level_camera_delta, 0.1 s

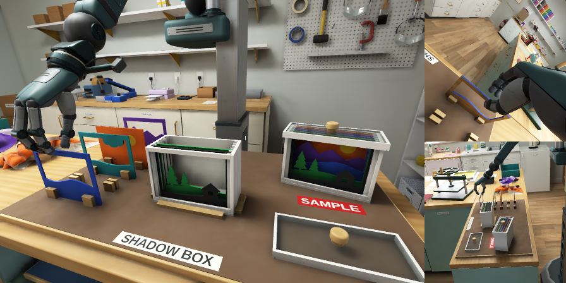R -294 124 354, -6 100 -6, -31 -7 -95, 17, tips 15 31 124, 21 63 126, 4 63 125. Base. Camera 263, -1 34 94, 100 3 0

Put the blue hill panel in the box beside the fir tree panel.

R499511501499500500491t500504500i500494500m500495500 B500500500
